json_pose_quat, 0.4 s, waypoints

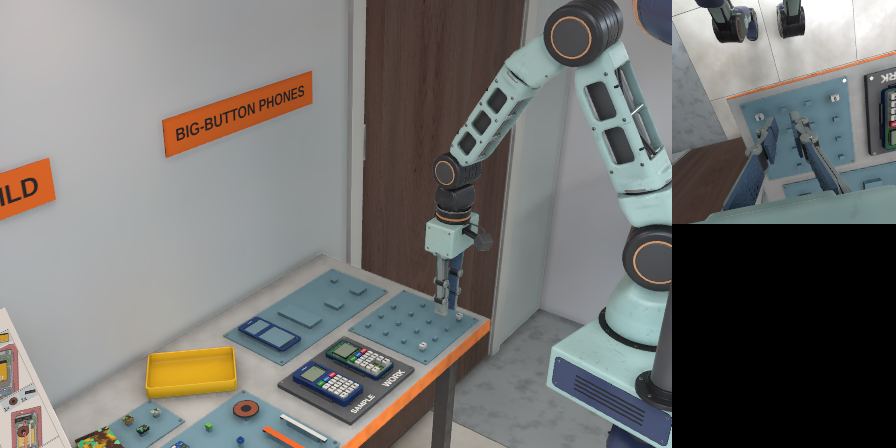R 395 69 62, 0 1 -100, -18 98 1, 22. Base. Camera -467 1121 898, 67 -59 -44, -66 -75 0
{"arm": {"position": [0.395, 0.069, 0.062], "rotation": [0.000, -0.089, 0.996, 0.004], "gripper": 0.022}, "base": [0.000, 0.000, 0.000]}

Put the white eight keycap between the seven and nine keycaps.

{"arm": {"position": [0.395, 0.028, 0.042], "rotation": [0.000, -0.088, 0.996, 0.001]}}
